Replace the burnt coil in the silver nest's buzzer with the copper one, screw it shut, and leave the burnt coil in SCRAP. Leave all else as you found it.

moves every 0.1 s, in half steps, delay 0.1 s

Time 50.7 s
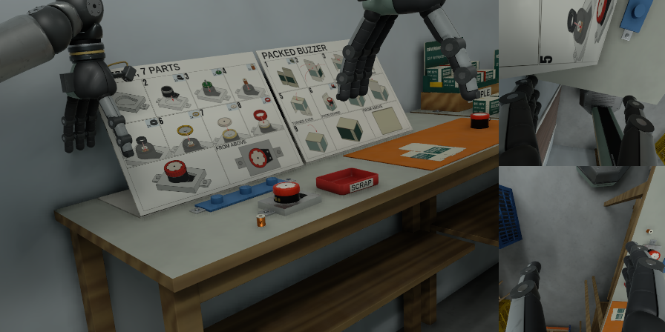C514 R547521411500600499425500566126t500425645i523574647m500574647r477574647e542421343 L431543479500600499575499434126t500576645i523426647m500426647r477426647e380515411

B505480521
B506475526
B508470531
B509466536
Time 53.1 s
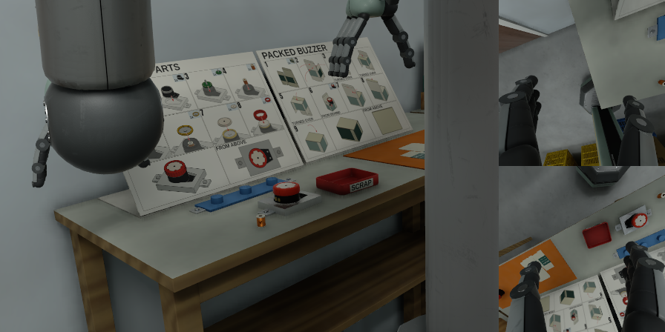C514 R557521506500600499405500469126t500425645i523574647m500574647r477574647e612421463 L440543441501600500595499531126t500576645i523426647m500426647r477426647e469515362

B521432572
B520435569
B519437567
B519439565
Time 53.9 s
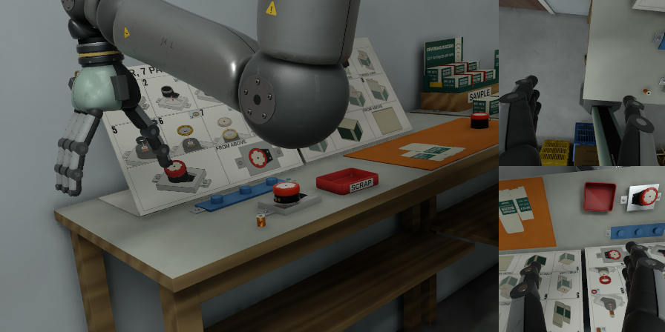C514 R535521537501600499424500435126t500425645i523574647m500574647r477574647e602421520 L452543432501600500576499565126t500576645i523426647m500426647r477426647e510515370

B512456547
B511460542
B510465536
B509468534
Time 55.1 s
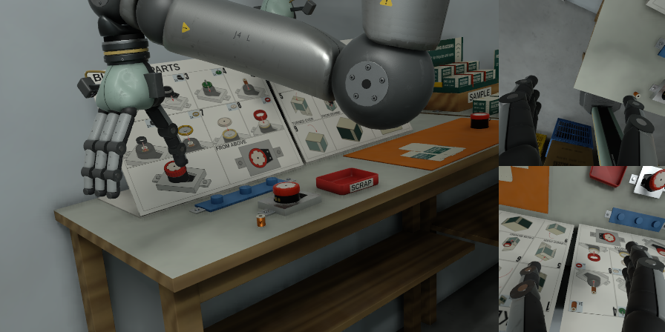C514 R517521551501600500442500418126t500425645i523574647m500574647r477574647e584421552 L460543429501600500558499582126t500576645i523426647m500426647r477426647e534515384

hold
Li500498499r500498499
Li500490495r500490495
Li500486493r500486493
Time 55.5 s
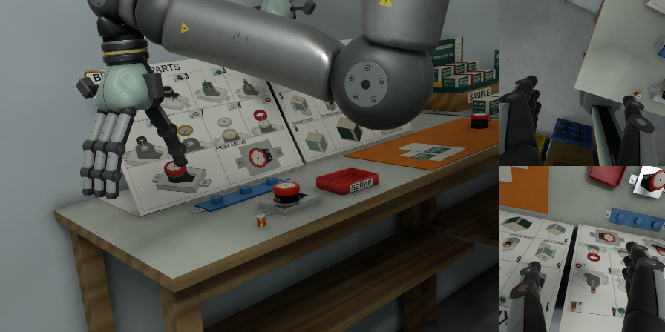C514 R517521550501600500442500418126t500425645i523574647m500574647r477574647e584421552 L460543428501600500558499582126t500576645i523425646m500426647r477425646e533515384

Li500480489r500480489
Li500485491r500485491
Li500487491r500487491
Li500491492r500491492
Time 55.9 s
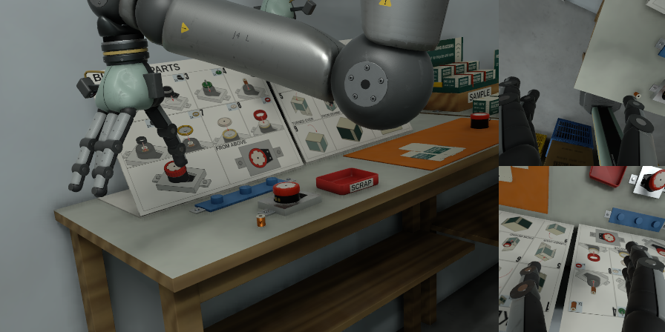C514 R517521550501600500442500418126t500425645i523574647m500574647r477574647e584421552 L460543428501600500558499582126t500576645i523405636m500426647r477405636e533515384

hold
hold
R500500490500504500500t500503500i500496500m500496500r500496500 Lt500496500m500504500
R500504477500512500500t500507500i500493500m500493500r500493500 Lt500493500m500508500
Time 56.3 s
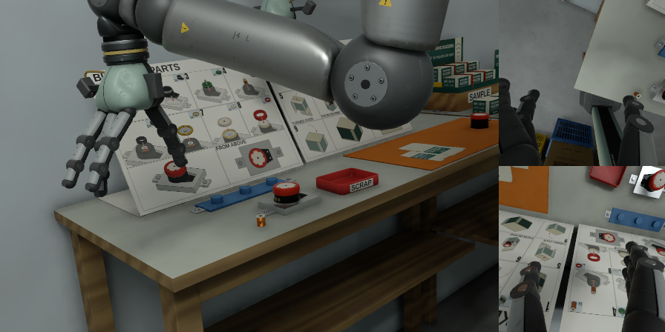C514 R517521550501600500442500419126t500425645i523574647m500574647r477574647e584421552 L460543428501600500558499582126t500576645i523398629m500426647r477398629e533515384

R499514456500520500500t500510500i500490500m500490500r500490500 Lt500490500m500510500
R495524428500530500500t500511500i500490500m500490500r500490500 Lt500489500m500510500
R494532406500534500500t500509500i500490500m500490500r500490500 Lt500491500m500510500
R493536392500534500500t500507499i500490499m500490499r500489499 Lt500492500m500511500
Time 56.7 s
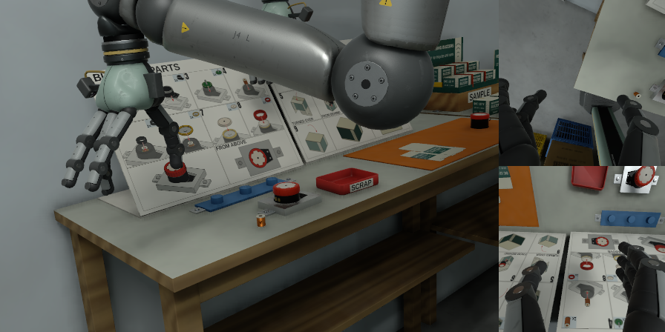C514 R516525539501600500428500430108t500436646i523562647m500562647r477562647e582424551 L460543429501600500558499582108t500564645i523398629m500438647r477398629e533515384

R493538385500534500500t500506499i500489499m500489499r500489499e453534478 Lt500494500m500511500
R493538385500534500500t500506500i500489500m500489500r500489500e447532470 Lt500494500m500511500
R494538386498536501500t500507500i500489500m500489500r500490500e450538468 Lt500494499m500511500
R493540385498536501500t500508499i500489500m500489500r500489500e447546460 Lt500493499m500511500
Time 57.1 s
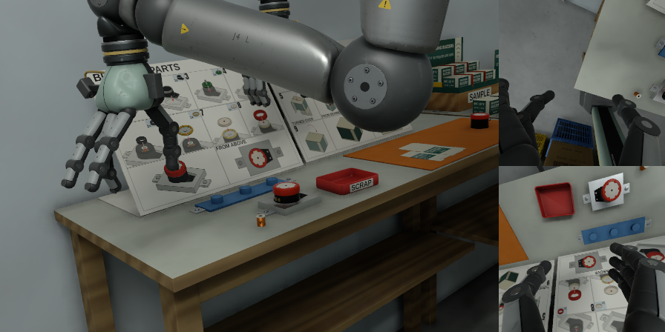C514 R514534514501600500413501451089t500443645i523549646m500549646r477549646e573431547 L460543428501600500558499582088t500557646i523398629m500451647r477398629e533515384

R493536392500534500500t500509500i500490500m500490500r500490500e445542454 Lt500492499m500512500
R496536395500534500500t500510500i500495500m500495500r500495500e448542452 Lt500491500m500512500
R495530411498534501500t500510500i500496500m500496500r500496500e461538459 Lt500491500m500512500
R497524430498534501500t500510500 Lt500491500m500512500
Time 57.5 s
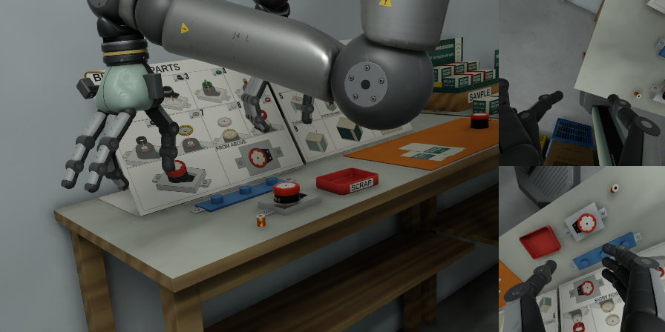C514 R512542491501600500403501476070t500452645i523539646m500539646r477539646e561440537 L460543428501600500558499582066t500549645i523398629m500465647r477398629e533515384

R498516451500530500500t500501500 Lt500491500m500512500
R500508470500522500500t500509499i500493499m500493499r500493499 Lt500491500m500512500
R501504484500514503500t500502500i500499500m500499500r500499500 Lt500490500m500512500
Rt500503499i500499500m500499500r500499500 Lt500489500m500512500
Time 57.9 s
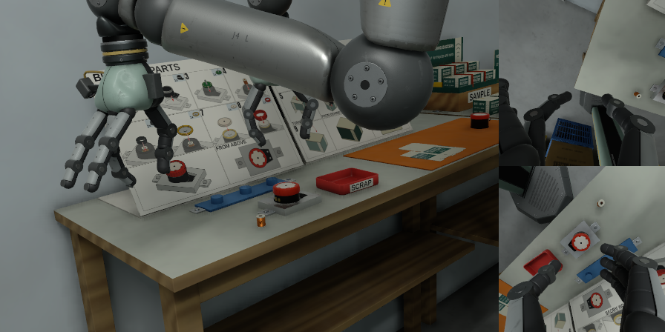C514 R511546482501600499400501495058t500459645i523535646m500535646r477535646e556446531 L460543428501600500558499582043t500539645i523398629m500478647r477398629e533515384

Rt500501500i500503501m500503501r500503501 Lt500488500m500506500
R503498500 Lt500488500m500506500
Lt500487500
Lt500487500
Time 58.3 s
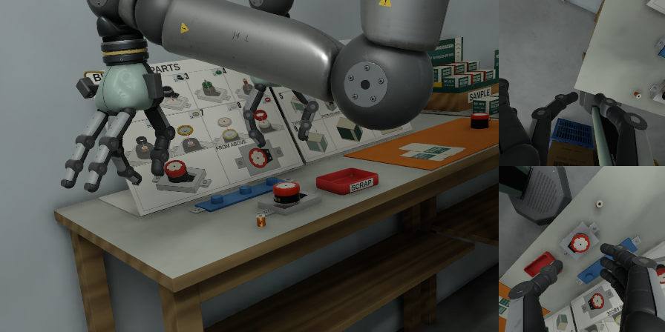C514 R511546481500600499400500497058t500461645i523537647m500537647r477537647e556446531 L460543428501600500558499582022t500527645i523398629m500487647r477398629e533515384

Lt500487500
R504498499 L504496499t500497498i500500501m500507497r500500501
Lt500491496i500502502m500517492r500502502
Lt500497500i500500501m500499500r500500501
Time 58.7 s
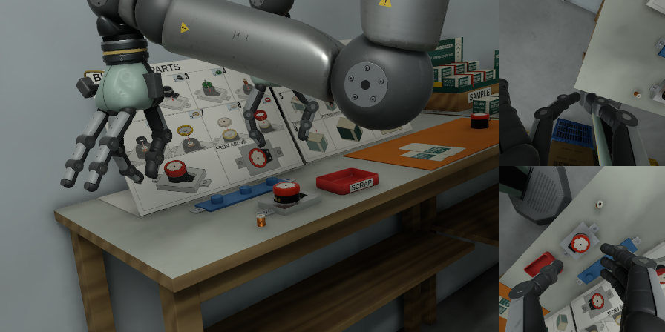C514 R511546481500600499400500497058t500461645i523537647m500537647r477537647e556446531 L460543428501600500558499582006t500516645i523397628m500492646r477397628e533515384

R503498500 Lt500497499i500501501m500501499r500501501
Lt500498500i500506505m500499501r500506505
Lt500501501i500499500m500495502r500499500
L501498502500502500500t500500501i500499499m500499501r500499499
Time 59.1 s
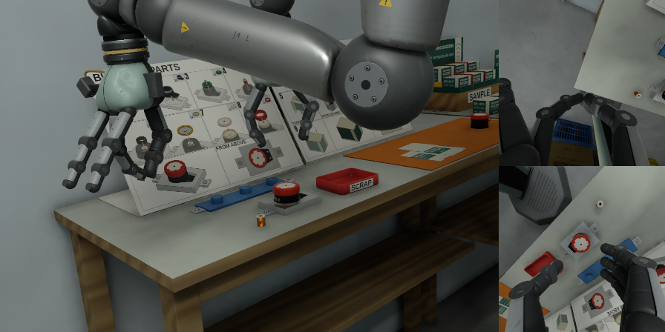C514 R511546481500600499400500497058t500461645i523537647m500537647r477537647e556446531 L460543428501600500558499582000t500512644i523401632m500496644r477401632e534515384

L501498504500506503500t500494498i500501500m500508496r500501500
L499498508499514506500t500488495i500506505m500517491r500506505
L495496514500520507500t500500501i500498498m500495502r500498498
L492496519499526508500i500496497r500496497
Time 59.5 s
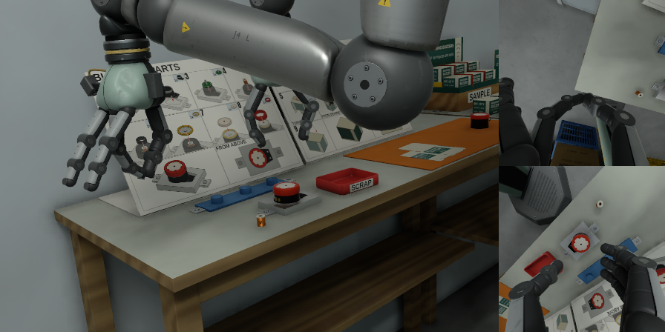C514 R511546481500600499400500497058t500461645i523537647m500537647r477537647e556446531 L460543430498600500564501577000t500510643i523402633m500497644r477402633e533515384

L491496524498534511500
L489496528500540513500
L488494534498546514500e488498501
L489492541497554515500e484496499
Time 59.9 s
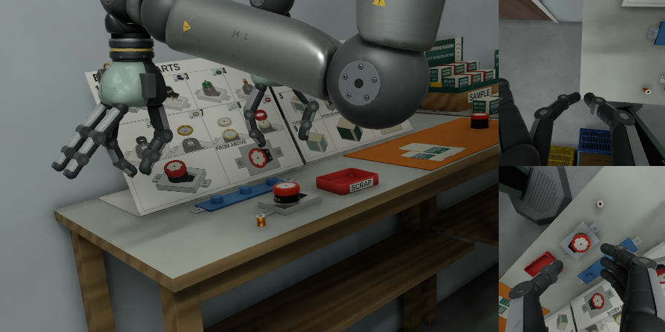C514 R511546481500600499400500497058t500461645i523537647m500537647r477537647e556446531 L457542435490600501582508557004t500512645i523397629m500490647r477397629e533514385

L488492547496560518500e486496501
L492492552496564521500e490496503
L495492559494570522500e490498503
L498490564493576523500e487496502
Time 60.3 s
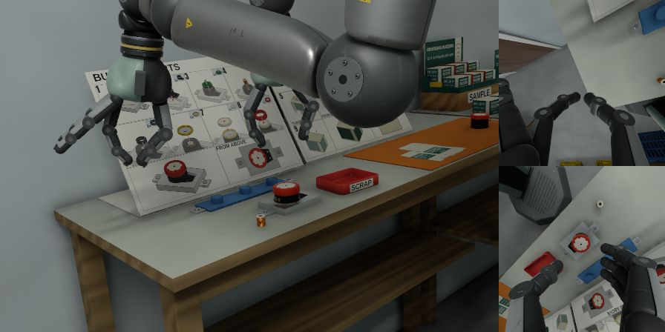C514 R511546481500600499400500497058t500461645i523537647m500537647r477537647e556446531 L454541446477597505597522514004t500512645i523397629m500490647r477397629e530514384

L502490569491580524500
L508490577489586528500
L515492582487590530500
L520500575486592528500
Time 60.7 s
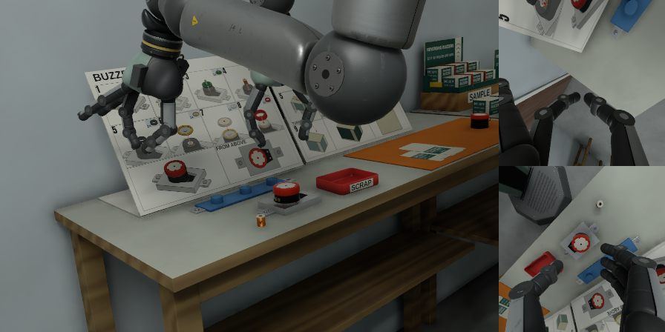C514 R511546481500600499400500497058t500461645i523537647m500537647r477537647e556446531 L454539463464592516580539454004t500512645i523397629m500490647r477397629e527513384

L522518566486592528500e496500491
L525542549486594531500e501502474
L527562532486594531500e501502464
L533562533483600531500e489498473
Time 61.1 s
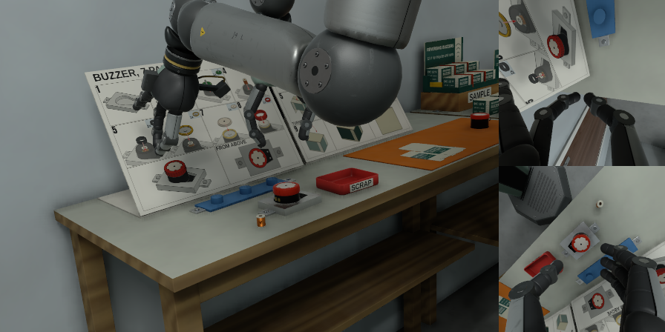C514 R511546481500600499400500497058t500461645i523537647m500537647r477537647e556446531 L459545476461586532521542412004t500512645i523397629m500490647r477397629e525512381

L538548547473608533500e466488498
L536532553461618537500e441476525
L532526546451626542500e426466539
L521524524447624540500e426460541
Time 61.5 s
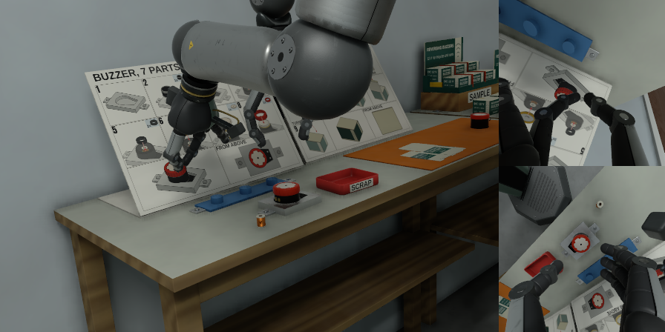C514 R511546481500600499400500497058t500461645i523537647m500537647r477537647e556446531 L466555487470586541437514424004t500512645i523397629m500490647r477397629e518510380

L510524500445624537500e427454543
L497522480444624535500e427448540
L489514468449618532500e433448534
L494500479458612527500e438446527
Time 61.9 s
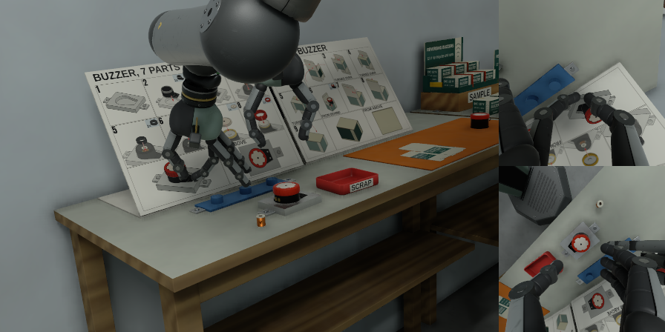C514 R511546481500600499400500497058t500461645i523537647m500537647r477537647e556446531 L468560486476593528404473508004t500512645i523397629m500490647r477397629e502500387

L504486502469606526500e439442522
L510472520484590522500e442438516
L513466520491578517500e443434511
L513468510492570513500e446432508
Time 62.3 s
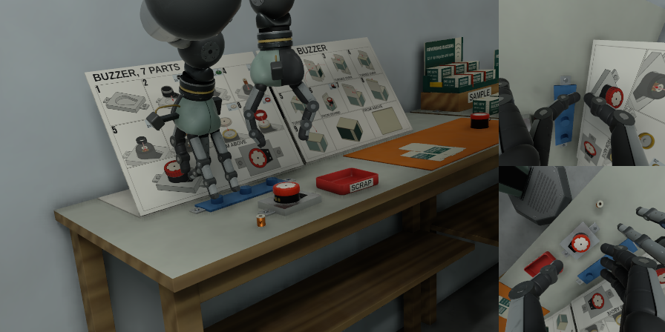C514 R511546481500600499400500497058t500461645i523537647m500537647r477537647e556446531 L468557487478594527444465575004t500512645i523397629m500490647r477397629e489488391

L509476496490564510500e450432503
L507484480487560510500e456434501
L505490466486556508500e462436496
L502494456484552505500e465436494
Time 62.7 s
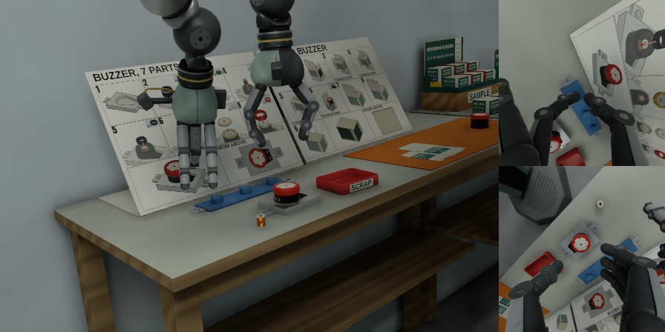C514 R511546481500600499400500497058t500461645i523537647m500537647r477537647e556446531 L470553485483594528489470595004t500512645i523397629m500490647r477397629e478474390

L498496448482548503500e471438495
L492498440481546502500e474440492
L493500438483538501500e478446491
L490500434484534499500e482450489
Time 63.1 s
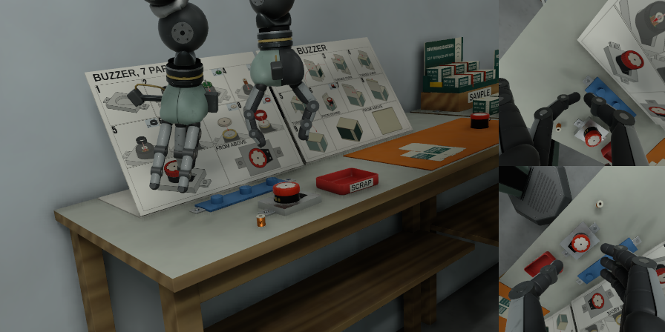C514 R511546481500600499400500497058t500461645i523537647m500537647r477537647e557446531 L468553472489597520524483595004t500512645i523397629m500490647r477397629e471460388

L490498434485530497500e484452489
L490498434484528495500e487454490
L493496438485524497500e490460490
R503498500 L495496444488520497500e492466493
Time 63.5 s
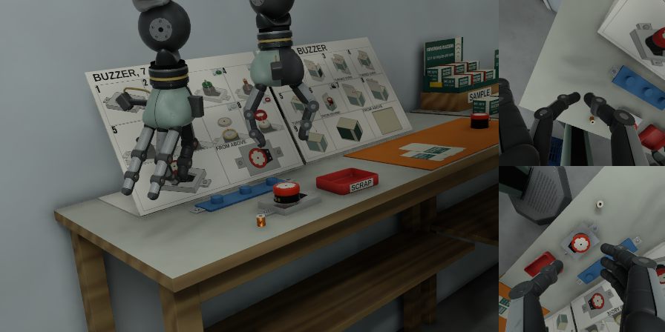C514 R511546481500600499400500497058t500461645i523537647m500537647r477537647e556446531 L466553458494599511545493589004t500512645i523397629m500490647r477397629e467449384

L496496448489516496500e494470492
L495494454489514496500e496476498
L497494462492512496500e496478495
L499496468495508496500e498486497
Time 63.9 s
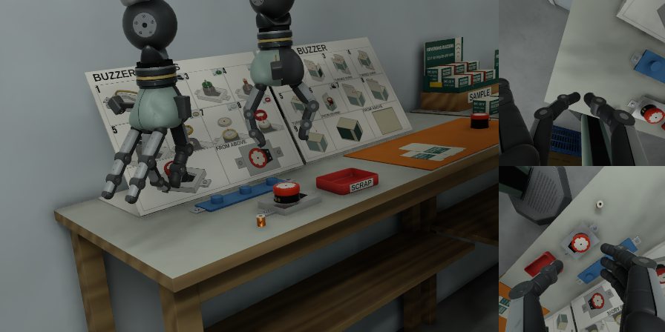C514 R511546481500600499400500497058t500461645i523537647m500537647r477537647e557446531 L465553447498600503555498583004t500512645i523397629m500490647r477397629e466442381

L499496476495506496500e499490498
L501496484496504498500
hold
hold
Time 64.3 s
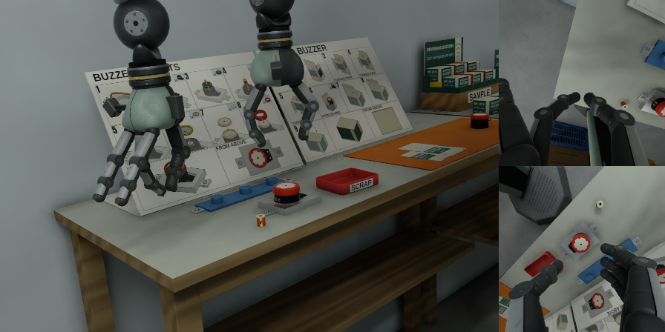C514 R511546481500600499400500497058t500461645i523537647m500537647r477537647e557446531 L464552442500600500559500581004t500512645i523397629m500490647r477397629e465440380

hold
L503498500
R503500500
R504512499
R506532498
R506556498
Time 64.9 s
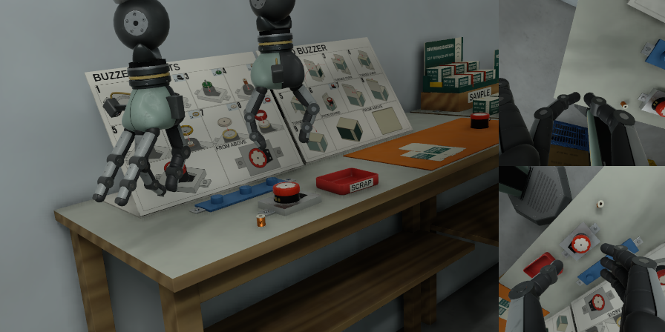C514 R511548481500600499400500497058t500461645i523537647m500537647r477537647e557447531 L464552442500600500559500581004t500512645i523397629m500490647r477397629e465440380

R508576497
R507574500500500500500e498540481
R504562499e497530482
R504544499
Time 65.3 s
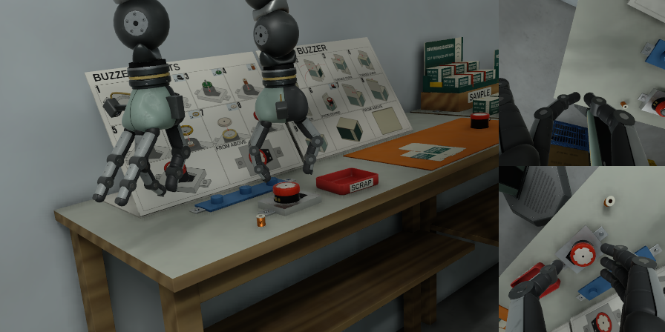C514 R512563481501600500400501497058t500461645i523537647m500537647r477537647e557455528 L464552442500600500559500581004t500512645i523397629m500490647r477397629e465440380

R504526499
R503510500
hold
hold
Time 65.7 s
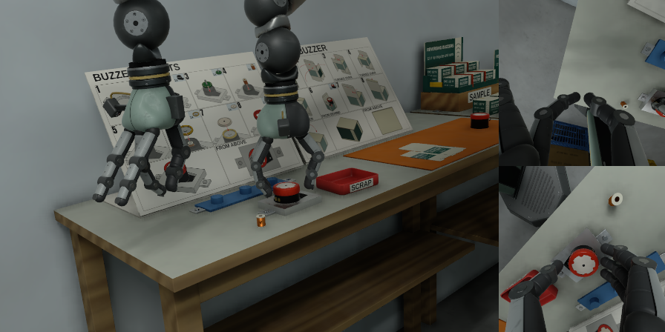C514 R512568481500600499400500497058t500461645i523537647m500537647r477537647e557459526 L464552442500600500559500581004t500512645i523397629m500490647r477397629e465440379

hold
R501500502
R502500503
hold
hold
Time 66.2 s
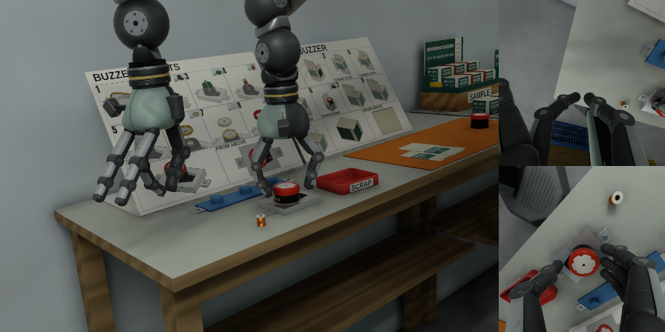C514 R512568481500600499400500497058t500461645i523537647m500537647r477537647e557459526 L464552442500600500559500581004t500512645i523397629m500490647r477397629e465440379

hold
Rt500503500i500496500m500496500r500496500
Rt500507500i500493500m500493500r500493500
Rt500510500i500490500m500490500r500490500
Rt500502500i500499500m500498500r500499500
Rt500508499i500497499m500496499r500497499
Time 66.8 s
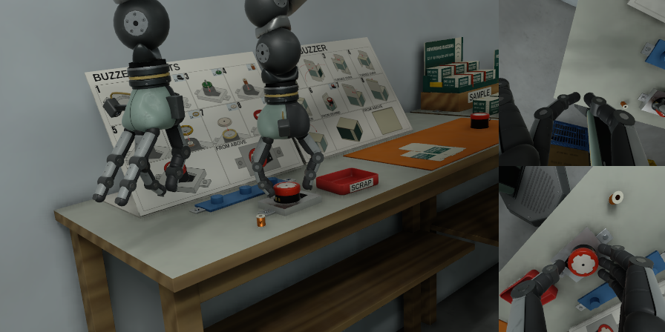C514 R512568481500600499400500497049t500466645i523531647m500532647r477531647e557459526 L464552442500600500559500581004t500512645i523397629m500490647r477397629e465440380

Rt500514496i500494498m500492498r500494498
Rt500521493i500490497m500488497r500490497
Rt500518494
R503498500500486500500t500519494i500490498m500479495r500490498
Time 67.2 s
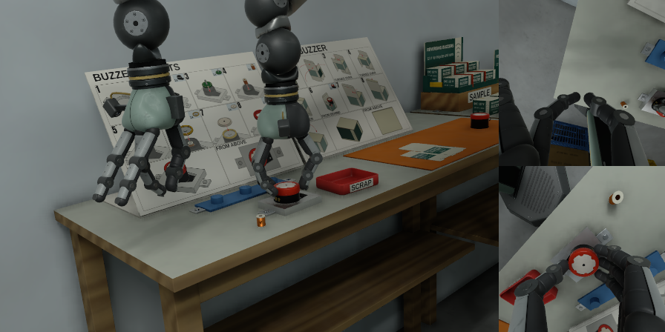C514 R512568481500600499400500497043t500473644i523525645m500533647r477525645e557459526 L464552442500600500559500581004t500512645i523397629m500490647r477397629e465440380

R503498500500462500500m500478495r500490498
R501498502500434500500
R501498502500412500500t500519494e480470490
R502500503500400500500i500494499r500493499
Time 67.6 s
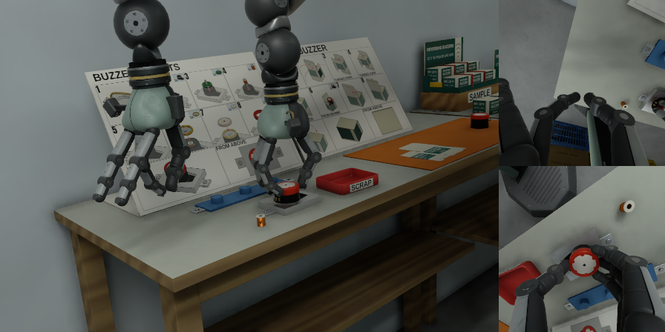C514 R512568481501600499405500469042t500473643i523523645m500533647r477523645e556457526 L464552442500600500559500581004t500512645i523397629m500490647r477397629e465440380

R502498503500396500500
R501498502501394502500t500518495m500480496r500494499e478466484
R501500502501394502500t500517495i500495499m500481496e482476486
R501498502500396500500t500516495e492494493
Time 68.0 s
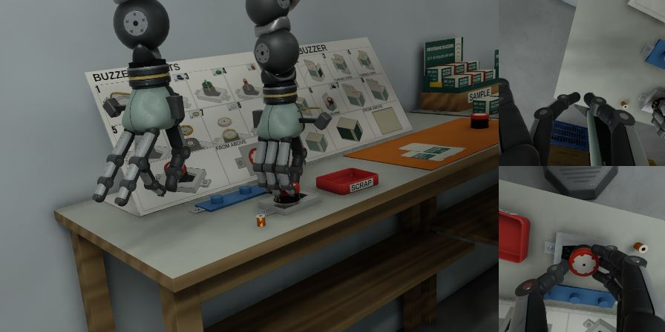C514 R512568481501600500453500412042t500473644i523522645m500532647r477523646e551449523 L464552442500600500559500581004t500512645i523397629m500490647r477397629e465440380

R501498502500396500500t500515496i500496499m500482496r500495499e496500495
R500500500500394500500e495500494
R500500500500394500500e495500494
R500498500501396502500e496502495
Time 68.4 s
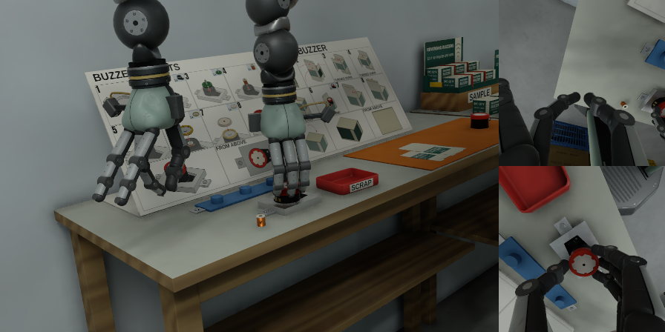C514 R511568482501600500529500404042t500472644i523522645m500532647r477523646e550448522 L464552442500600500559500581004t500512645i523397629m500490647r477397629e465440380

R500498500501394502500e500506497
R502500499501394502500e498502497
R502500499501396502500e496498495
R502498499500396500500e498502497
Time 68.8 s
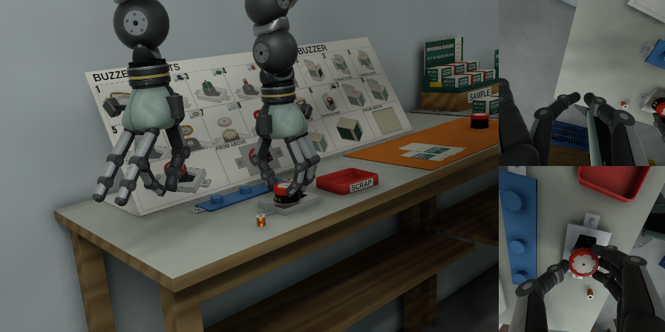C514 R511568481500600500589500453042t500472644i523522645m500532647r477523646e550448522 L464552442500600500559500581004t500512645i523397629m500490647r477397629e465440380

R503498498500396500500e499502498
R503500498501396502500e498500497
R503500498501396502500t500515496i500497500m500484497r500496499e503506500
R503498498501396502500e503506500
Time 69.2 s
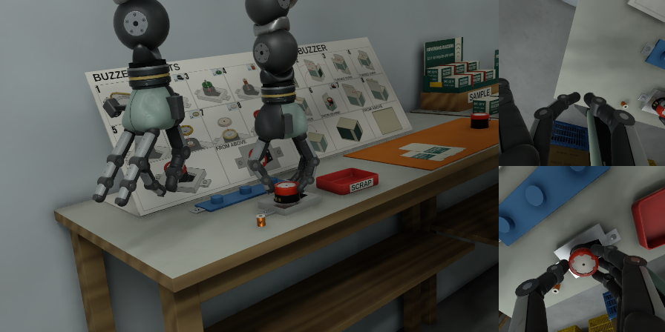C514 R511568481500600500596500530042t500472644i523522645m500532647r477522646e549447522 L464552442500600500559500581004t500512645i523397629m500490647r477397629e465440379

R504498499500394500500e500500500
R504500499500396500500e500500500
R504500499500396500500t500514496i500497499r500497499e500500500
R504500499498394501500e501498502
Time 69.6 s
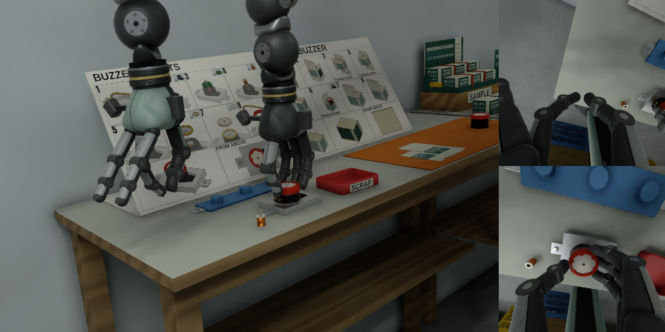C514 R511568480500600500547500588042t500472644i523522646m500532647r477522646e549448522 L464552442500600500559500581004t500512645i523397629m500490647r477397629e465440380

R506500501498394501500t500513497i500498499
R506500501500394500500
R506500501501396502500
R506500501500420500500
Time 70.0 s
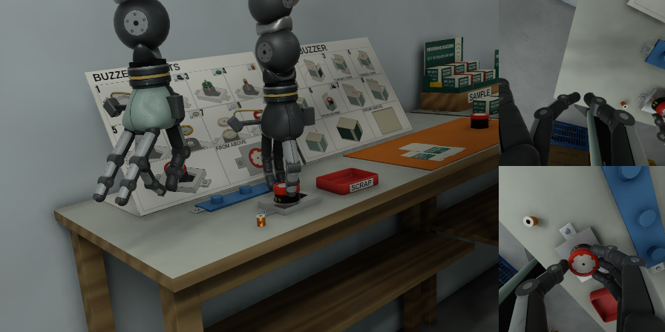C514 R512568480500600500470500595042t500472645i523522645m500532647r477522645e548444520 L464552442500600500559500581004t500512645i523397629m500490647r477397629e465440380

R506500501500460500500
hold
hold
Rt500510498m500488498r500498500
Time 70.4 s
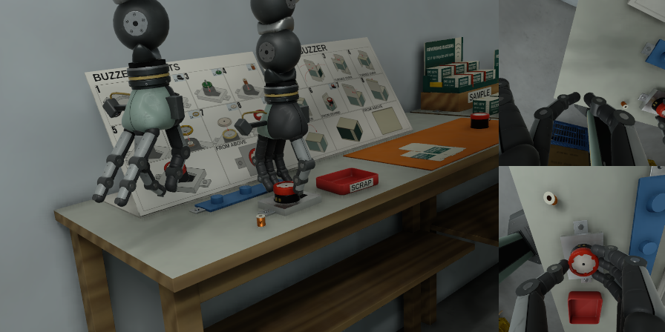C514 R512568480500600500438500578042t500472645i523523645m500532647r477522645e546440518 L464552442500600500559500581004t500512645i523397629m500490647r477397629e465440380

R503500500500500500500t500503499i500499500m500496499r500499500
Rt500499500i500501500m500501500r500501500
hold
Rt500499500i500501500m500501500r500501500
Rt500499500i500502500r500501500
Rt500497500i500504500m500503500r500504500
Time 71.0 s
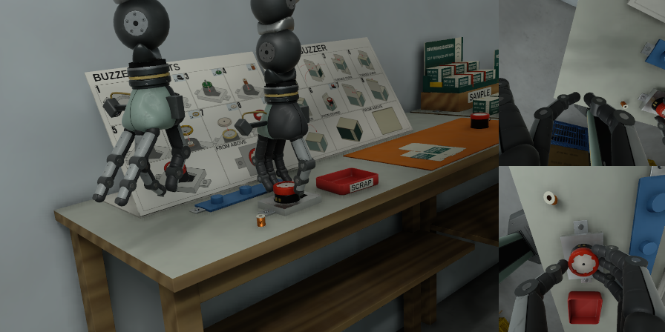C514 R512568480500600500438500578046t500470645i523524646m500534647r477524646e546440518 L464552442500600500559500581004t500512645i523397629m500490647r477397629e465440380

Rt500493500i500511500m500507500r500510500
R503498500t500492500i500511501r500511501
Rt500494500i500508501m500503500
Rt500497500m500499499
